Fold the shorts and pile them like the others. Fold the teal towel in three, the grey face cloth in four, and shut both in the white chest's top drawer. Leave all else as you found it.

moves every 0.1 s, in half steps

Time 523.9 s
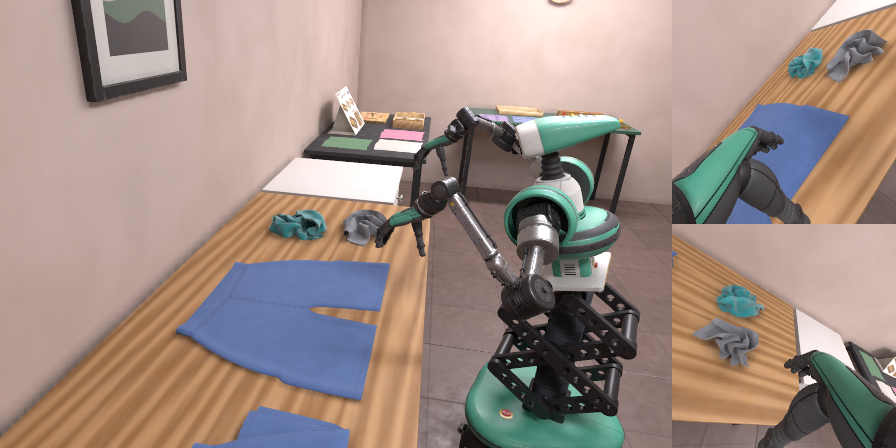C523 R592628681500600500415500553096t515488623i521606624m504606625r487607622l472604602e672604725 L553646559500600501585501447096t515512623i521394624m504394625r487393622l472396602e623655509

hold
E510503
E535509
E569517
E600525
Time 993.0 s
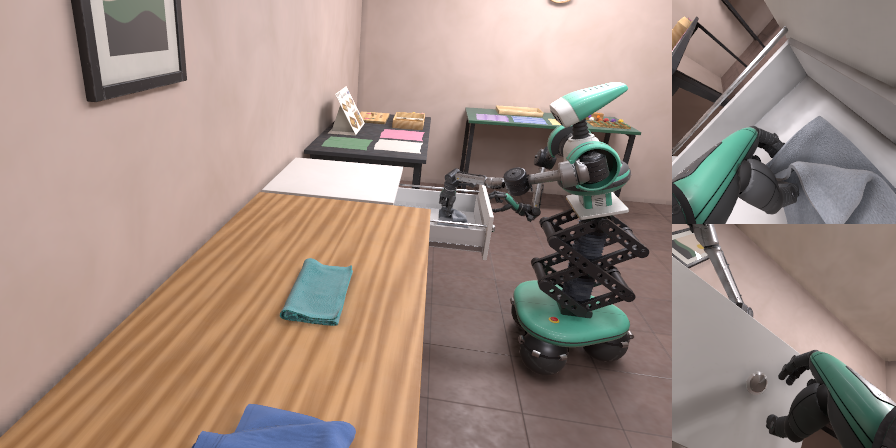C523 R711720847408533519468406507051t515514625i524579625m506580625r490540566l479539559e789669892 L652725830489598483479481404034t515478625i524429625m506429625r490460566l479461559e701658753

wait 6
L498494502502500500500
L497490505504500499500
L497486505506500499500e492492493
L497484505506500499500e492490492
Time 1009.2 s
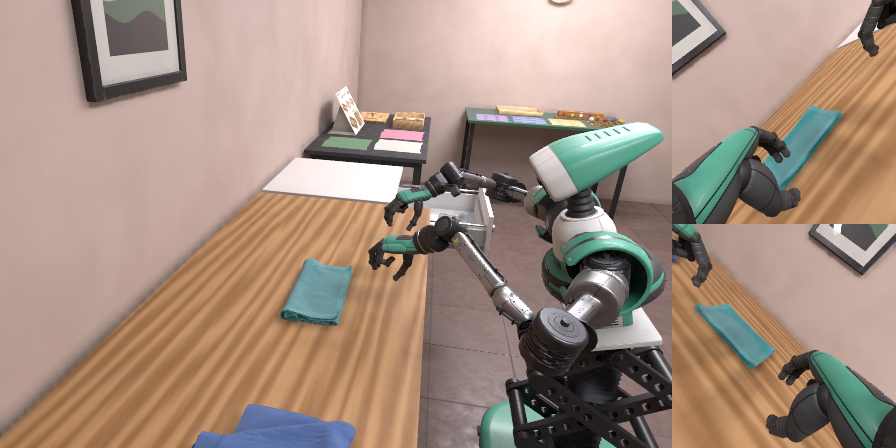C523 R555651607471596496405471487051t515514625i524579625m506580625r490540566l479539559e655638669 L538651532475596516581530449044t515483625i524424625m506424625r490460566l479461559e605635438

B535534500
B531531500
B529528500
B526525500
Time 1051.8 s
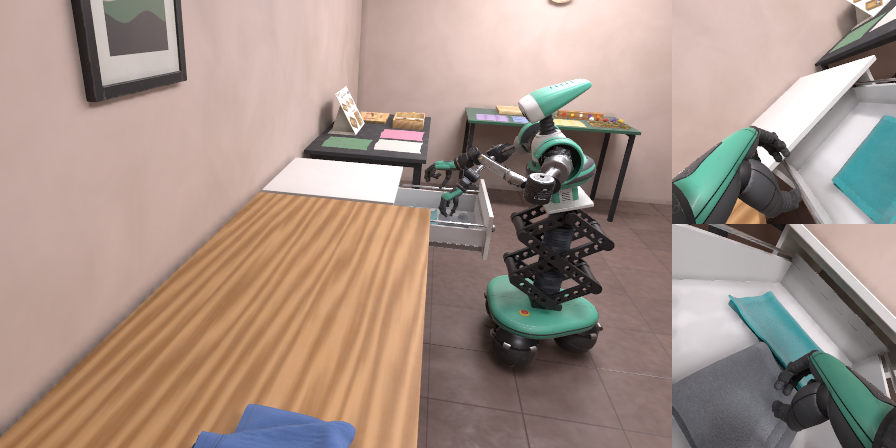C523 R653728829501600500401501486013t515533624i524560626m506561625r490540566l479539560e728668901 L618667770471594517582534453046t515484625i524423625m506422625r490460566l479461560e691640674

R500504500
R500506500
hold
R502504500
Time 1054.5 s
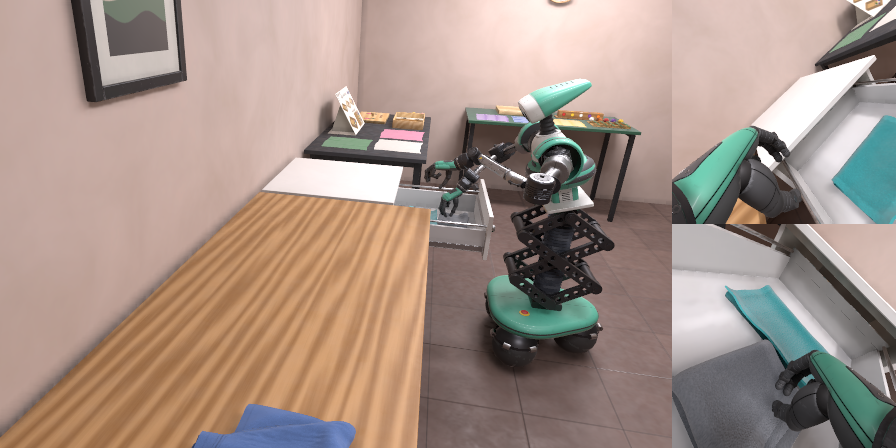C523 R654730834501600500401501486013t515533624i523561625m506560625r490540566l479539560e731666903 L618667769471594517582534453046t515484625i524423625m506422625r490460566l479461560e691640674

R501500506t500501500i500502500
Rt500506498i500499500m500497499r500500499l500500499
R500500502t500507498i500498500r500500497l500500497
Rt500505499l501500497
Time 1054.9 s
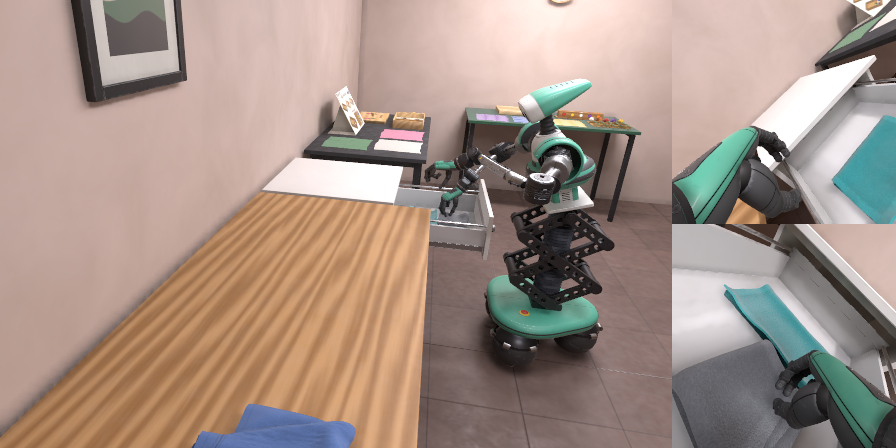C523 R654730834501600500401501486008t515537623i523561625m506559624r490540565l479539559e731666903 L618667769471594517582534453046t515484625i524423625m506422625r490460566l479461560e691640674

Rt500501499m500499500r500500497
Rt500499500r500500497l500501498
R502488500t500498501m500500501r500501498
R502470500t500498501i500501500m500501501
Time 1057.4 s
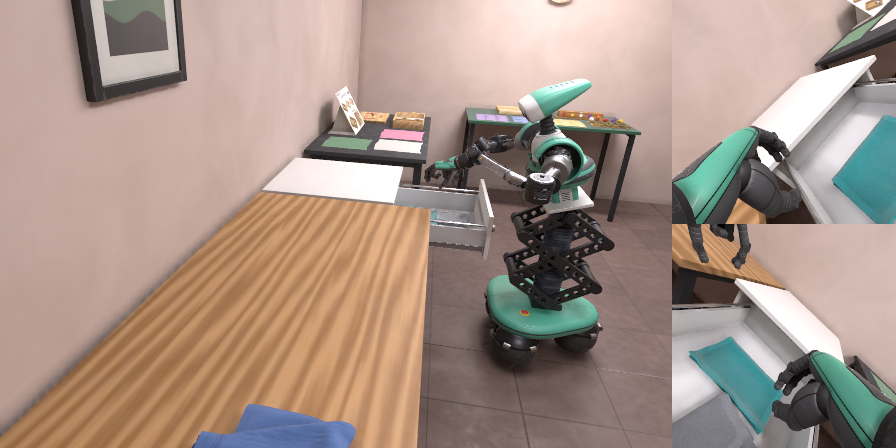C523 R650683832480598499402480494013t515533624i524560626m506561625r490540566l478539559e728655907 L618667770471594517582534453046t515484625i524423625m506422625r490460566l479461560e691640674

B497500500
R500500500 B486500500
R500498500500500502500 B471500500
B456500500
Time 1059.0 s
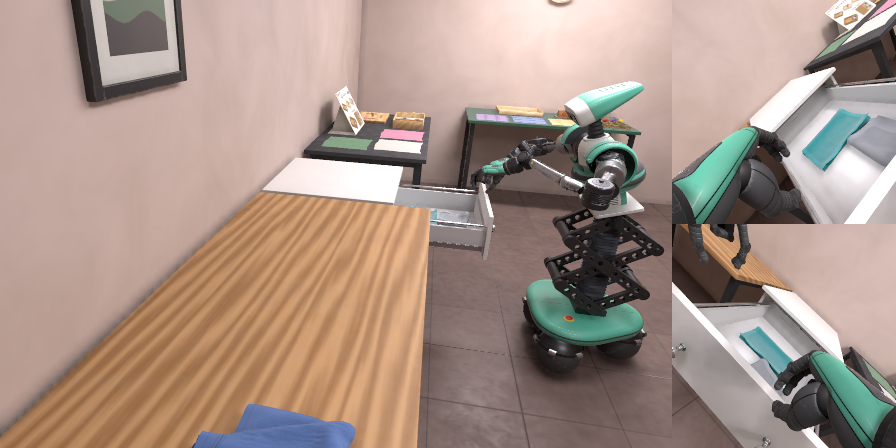C523 R699684823479598499402479494013t515533624i524560626m506561625r490540566l478539559e778655897 L666667760471594517582534453046t515484625i524423625m506422625r490460566l479461560e740640664

hold
hold
hold
hold
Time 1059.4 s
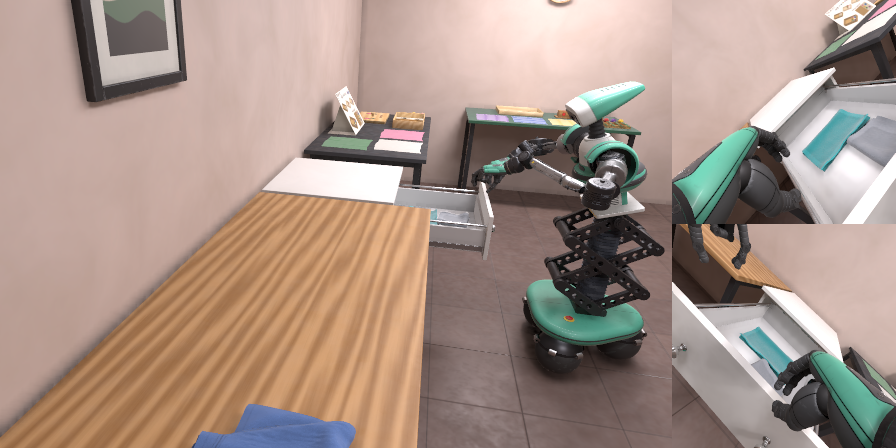C523 R699683823479598499402479494013t515533624i524560626m506561625r490540566l478539559e778655897 L667667760471594517581534453046t515484625i524423625m506422625r490460566l479461560e740640664

R500500500
hold
R502500498
R506504491
R511508482
R511512475500502500500
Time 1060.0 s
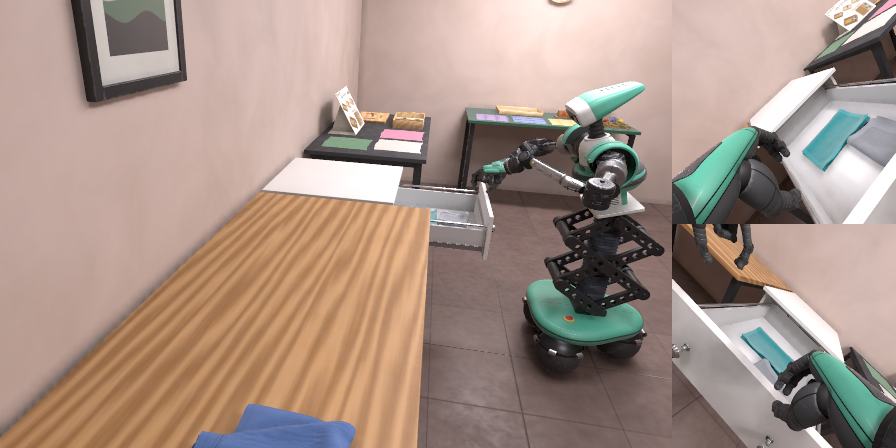C523 R700684821479598499402479494013t515533624i524560626m506561625r490540566l478539559e777656897 L667667760471594517581534453046t515484625i524423625m506422625r490460566l479461560e740640664

R511514475
R510516478
R509520482499502504500
R507528486498502511500
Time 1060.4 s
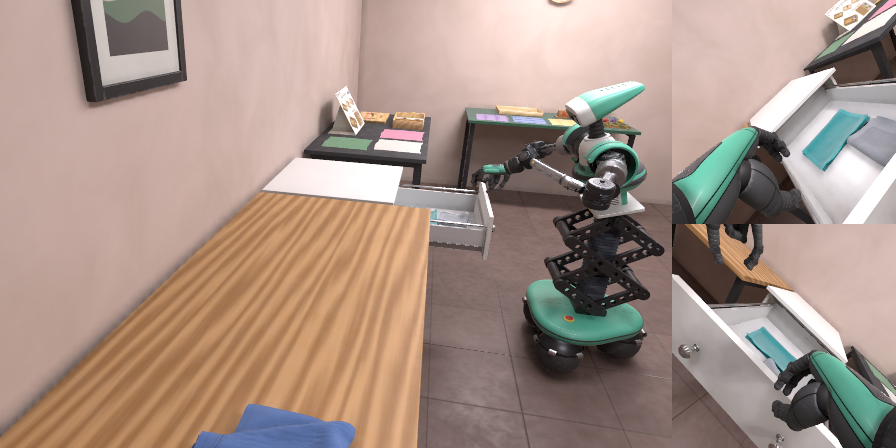C523 R702688816478598499403478495013t515533624i524560626m506561625r490540566l478539559e775659894 L667667760471594517581534453046t515484625i524423625m506422625r490460566l479461560e740640664

R506532489499502516500
R506536491500502520500
R504536491498502523500
R505532495498502523500
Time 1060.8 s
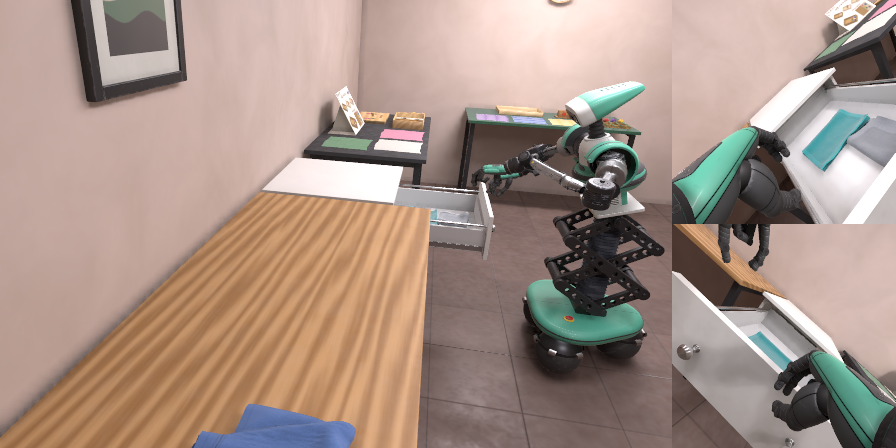C523 R703695814466594499406466496013t515533624i524560626m506561625r490540566l478539559e779664894 L667667760471594517581534453046t515484625i524423625m506422625r490460566l479461560e740640664

R504528497498504523500
R502524500499504525500
R502522500499504525500
R500518500501502524500e516514497
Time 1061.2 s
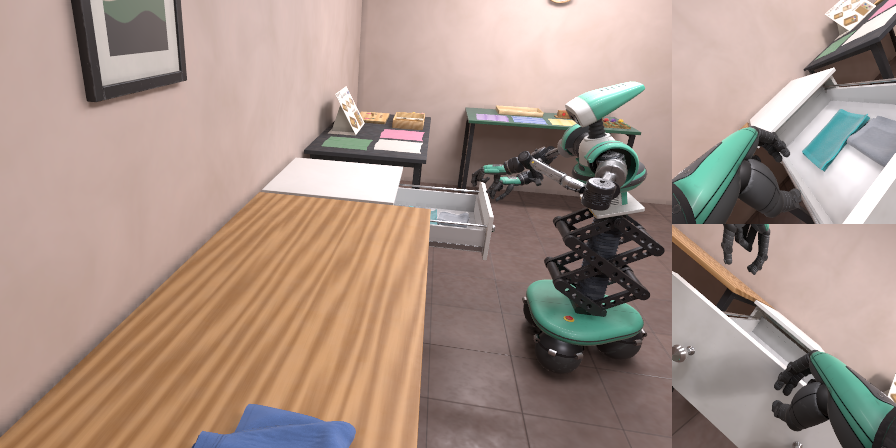C523 R703700814451587499413451499013t515533624i524560626m506561625r490540566l478539559e785669893 L667667760471594517581534453046t515484625i524423625m506422625r490460566l479461560e740640664

R500516500500504522500e511514496
R498514500500504522500
R498512500500504522500
R494510501500504520500
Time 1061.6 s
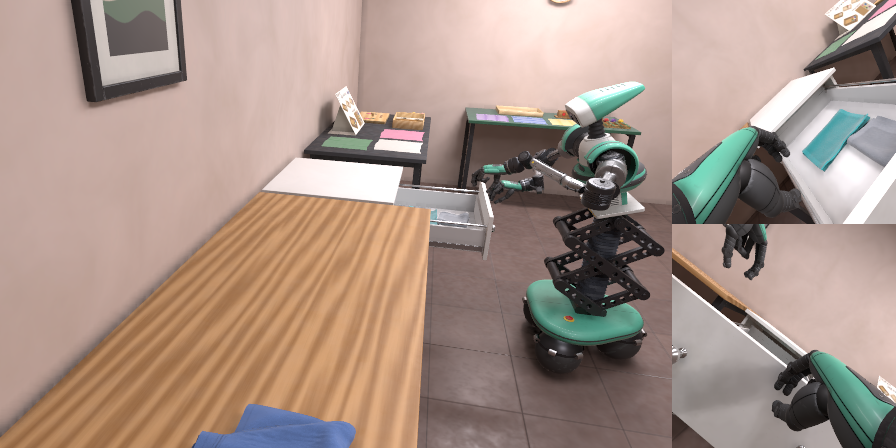C523 R702702814438578501422438500013t515533624i524560626m506561625r490540566l478539559e787672892 L667667760471594517581534453046t515484625i524423625m506422625r490460566l479461560e740640664

R490510502500504520500
R486510503500504518500
R486506503499504516500
R492502502500502510500
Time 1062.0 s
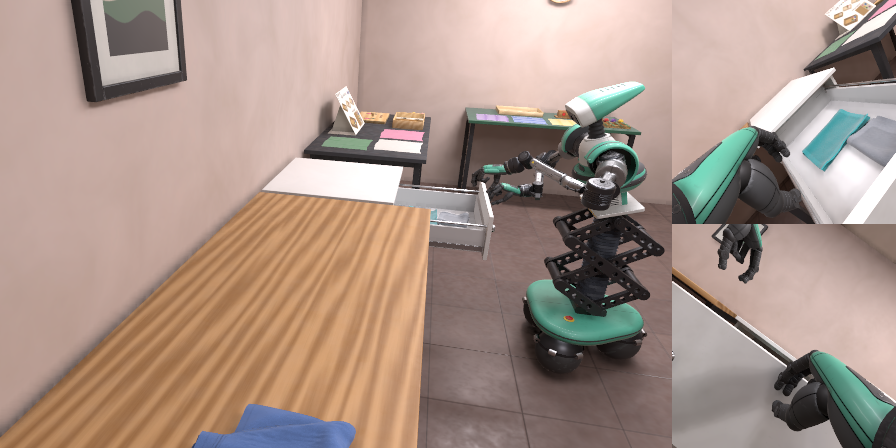C523 R700704814428570502430428502012t515533624i524560626m506560625r490540566l478539559e788675890 L667667760471594517581534453046t515484625i524423625m506422625r490460566l479461560e740640664

hold
hold
R485502505500500502500
R473504507501500504500m501503501
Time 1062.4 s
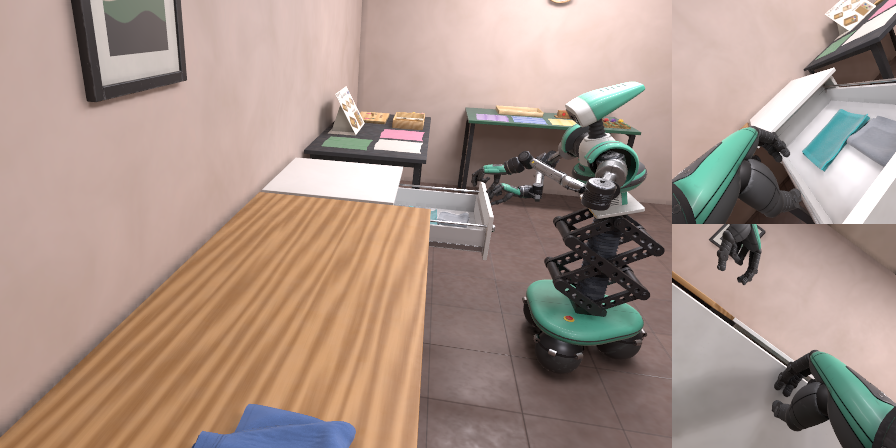C523 R699704814426567502433426502011t515533624i524560626m506557624r490540566l478539559e788675889 L667667760471594517581534453046t515484625i524423625m506422625r490460566l479461560e740640664

R462504512501502506500m501505502
R458506513499502506500m501507503
R456504513
R455504511500500502500m500508503e479496496
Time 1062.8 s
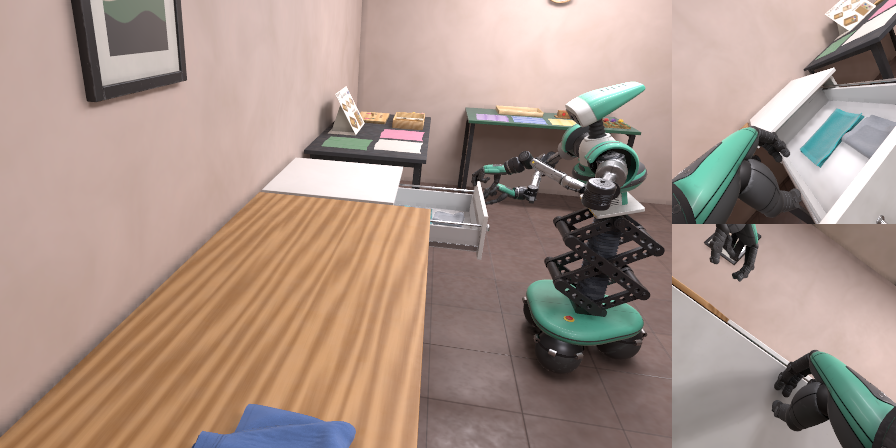C523 R692704816423564503436423503012t515533624i524560626m507558624r490540566l478539559e786676888 L667667760471594517581534453046t515484625i524423625m506422625r490460566l479461560e740640664

R455502511m500507503
R455502511500500502500m500508503
R453500511
R451500512
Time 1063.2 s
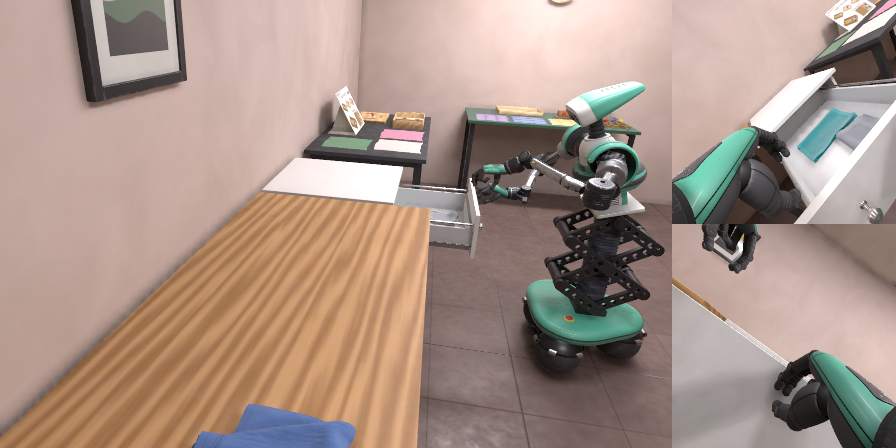C523 R684705817422562503438422502012t515533624i524560626m507560625r490540566l478539559e782676887 L667667760471594517581534453046t515484625i524423625m506422625r490460566l479461560e740640664

R449500512500500502500m500507502
R449500512
R447500513498500502500e474496491
R447500513m500507502
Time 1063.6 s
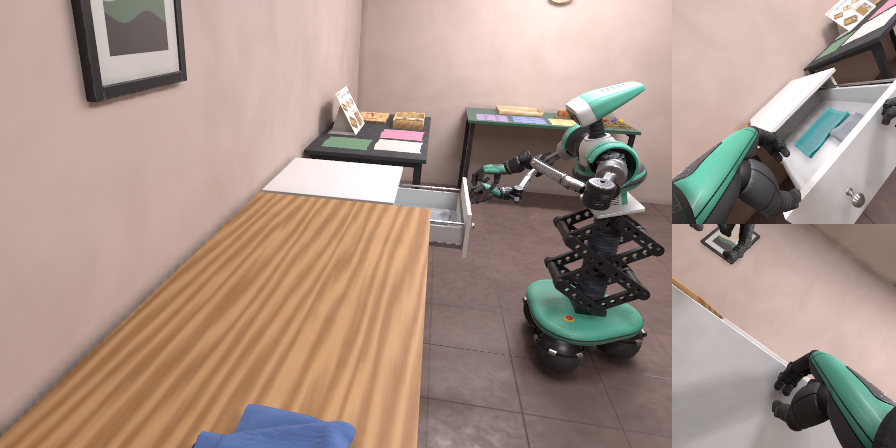C523 R676705819421561503439421502012t515533624i524560626m506560625r490540566l478539559e778676885 L667667760471594517581534453046t515484625i524423625m506422625r490460566l479461560e740640664

R447500513500502502500
R447498513500502502500
R447498513500500502500
R446498515498500502500
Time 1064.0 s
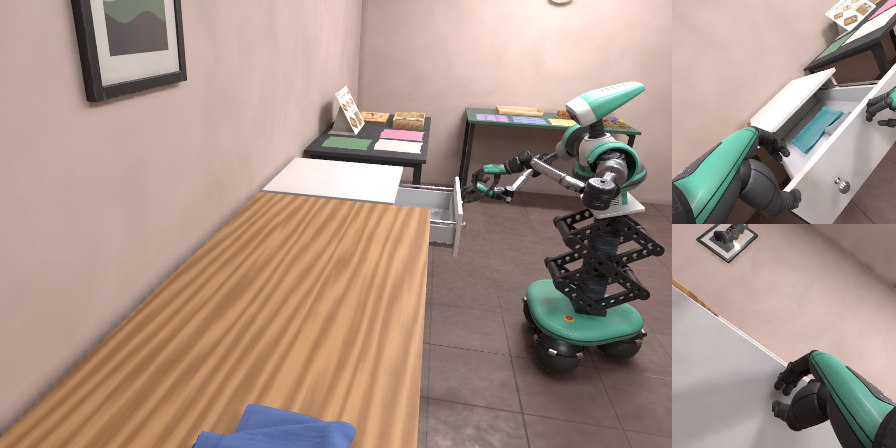C523 R666705821420559503441420502013t515533624i524560626m506560625r490540566l478539559e774677882 L667667760471594517581534453046t515484625i524423625m506422625r490460566l479461560e740640664

R445498513
R445498513m500508502e471494487
R447498513e471492487
R447498513500500500500e473492485
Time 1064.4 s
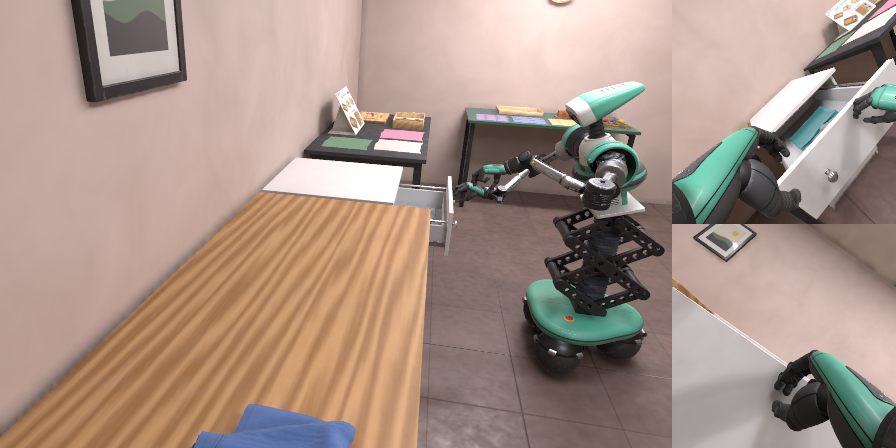C523 R658705823419558503442419502013t515533624i524560626m506561625r490540566l478539559e769676880 L667667760471594517581534453046t515484625i524423625m506422625r490460566l479461560e740640664

R447496513m500507503e474496483
R449496512e474496483
R449496512e474496483
R451498512e474494483
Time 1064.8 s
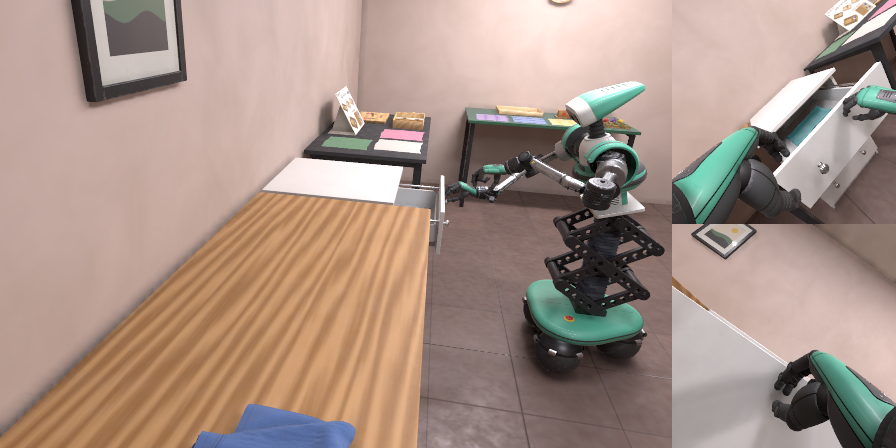C523 R649705825419558503442419502013t515533624i524560626m506561626r490540566l478539559e764676876 L667667760471594517581534453046t515484625i524423625m506422625r490460566l479461560e740640664

R452498514m500507502e474494481
R453498511e474494481
R453498511500500500500e476494480
R455498511e476496480
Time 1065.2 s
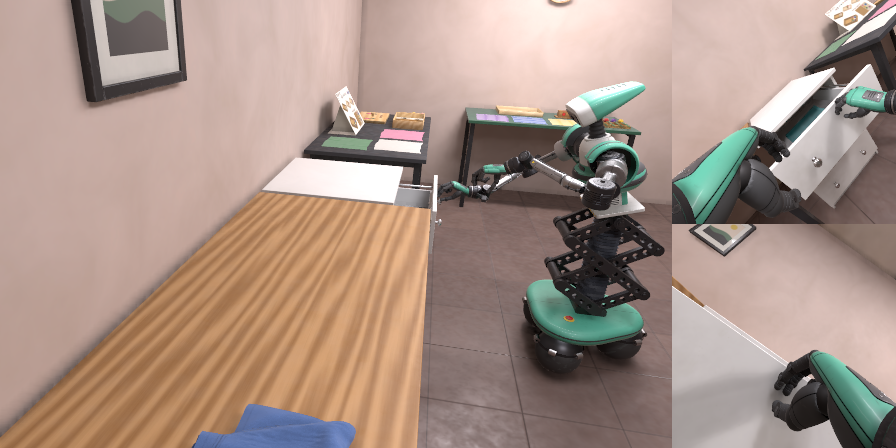C523 R640705826419558503442419502013t515533624i524560626m506561626r490540566l478539559e760675872 L667667760470594517581534453046t515484625i524423625m506422625r490460566l479461560e740640664

R457498511e475494478
R459498510e475494478
R461498510498502500500e477492478
R463498509m501506502
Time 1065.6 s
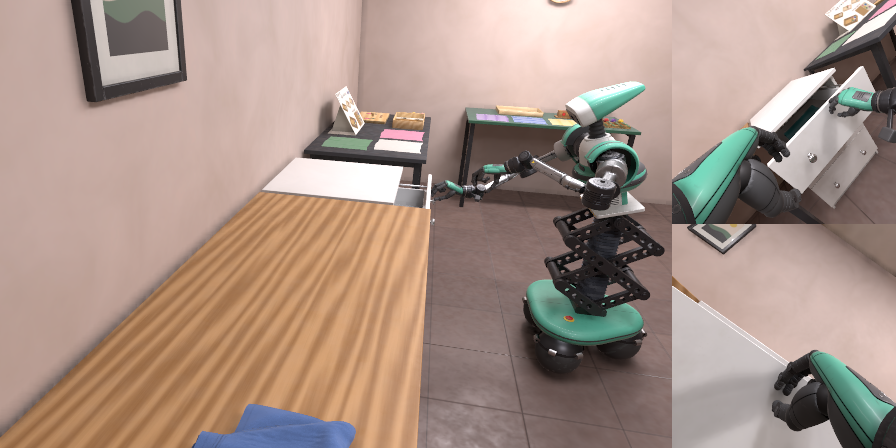C523 R632705828418558503442418502013t515533624i524560626m506561626r490540566l478539559e756674868 L667667760470594517581534453046t515484625i524423625m506422625r490460566l479461560e740640664

R473498507500500500500
R487498505500500500500
hold
Rm500506501
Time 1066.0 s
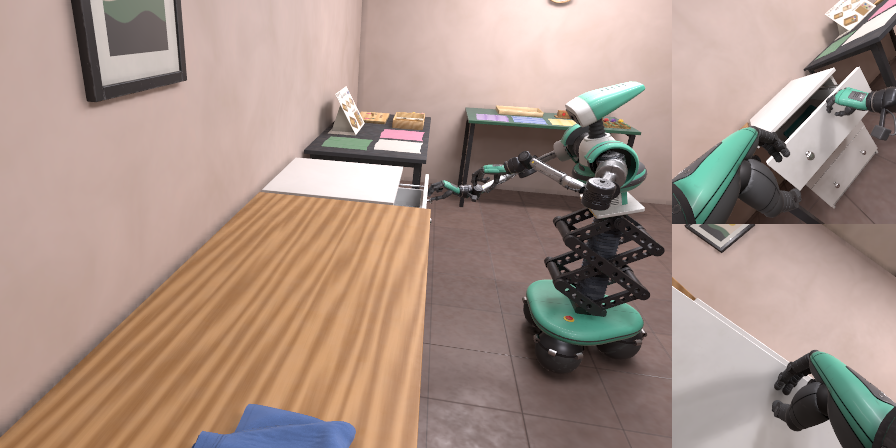C523 R629705829418557503443418502013t515533624i524560626m506562625r490540566l478539559e754674867 L667667760471594517581534453046t515484625i524423625m506422625r490460566l479461560e740640664

Rm500505501
hold
R500496502 B501500500
R502496502 B503500500
R506496501m500503501 B505500500
R510498500 B506500500
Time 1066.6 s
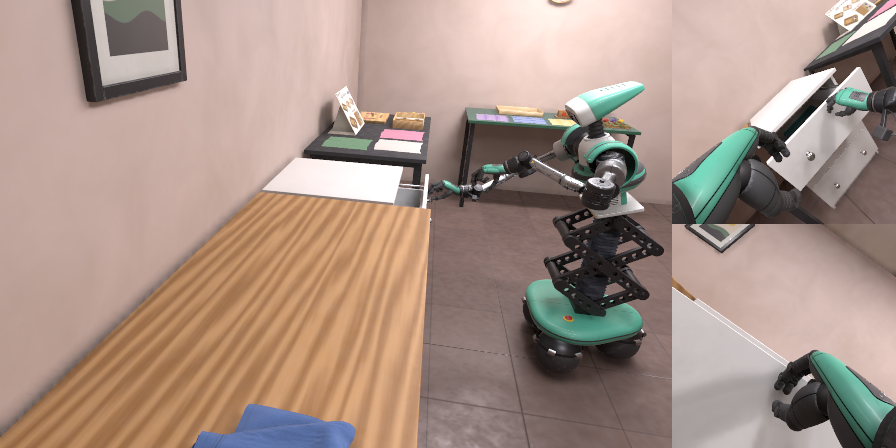C523 R629705829418557503443418502014t515533624i524560626m506562625r490540566l478539559e754674867 L666667760471594517581534453046t515484625i524423625m506422625r490460566l479461560e739640664

R512498500 B508500500
R516498499m500502501 B509500500
R518498498 B511500500
R520498498 B512500500
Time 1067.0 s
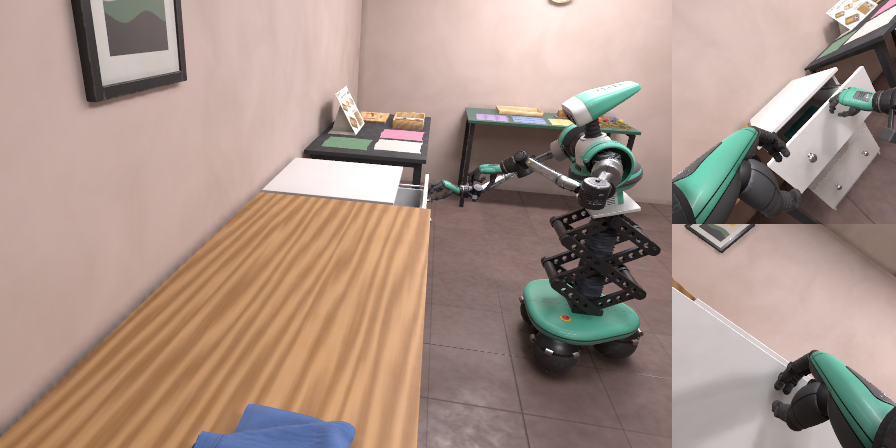C523 R629705829418557503443418502014t515533624i524560626m506563626r490540566l478539559e752675870 L663667761471594517581534453046t515484625i524423625m506422625r490460566l479461560e735640665

R522498496m500501501 B513500500
R526498497 B514500500
R528498496 B515500500
R528498496m500501500 B516500500
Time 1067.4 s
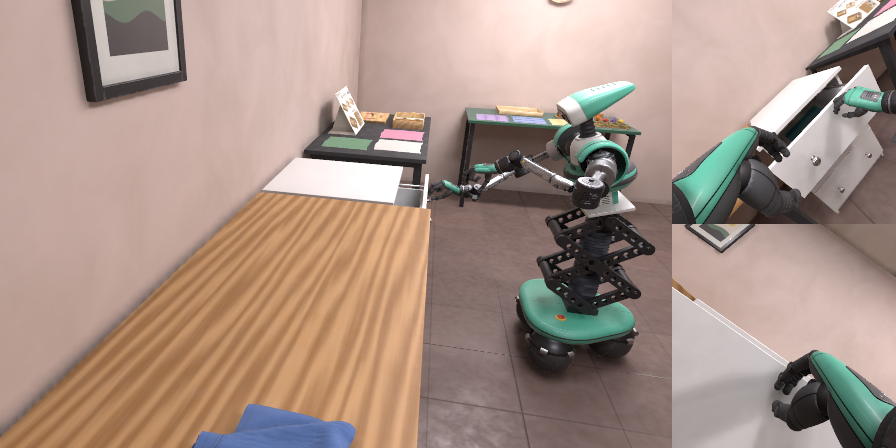C523 R629705829418557503443418502013t515533624i524560626m506562626r490540566l478539559e750676874 L657667762471594517581534453046t515484625i524423625m506422625r490460566l479461560e730640666

R530498496e514498518 B516500500
R532500496m500501501 B517500500
R534498495 B518500500
R533500493 B518500500
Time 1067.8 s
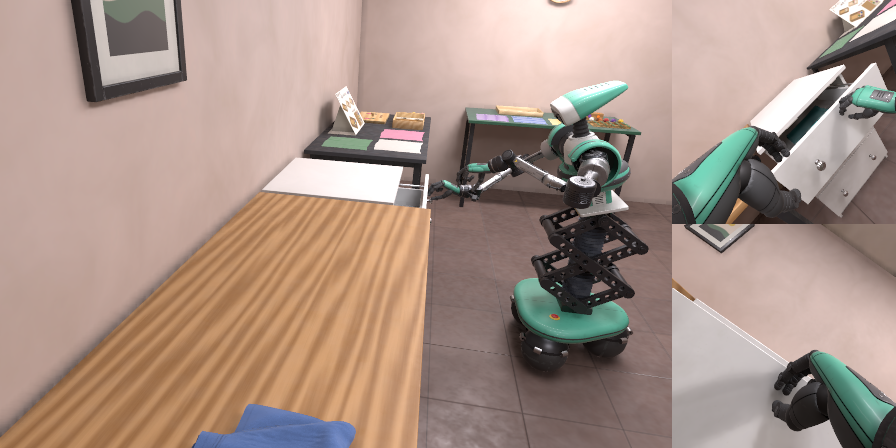C523 R629705829418557503443418502013t515533624i524560626m506561626r490540566l478539559e747676879 L651667763471594517581534453046t515484625i524423625m506422625r490460566l479461560e723640667

R533500493m500501500 B518500500
R534500495 B518500500
R534498495 B518500500
R534500495 B517500500
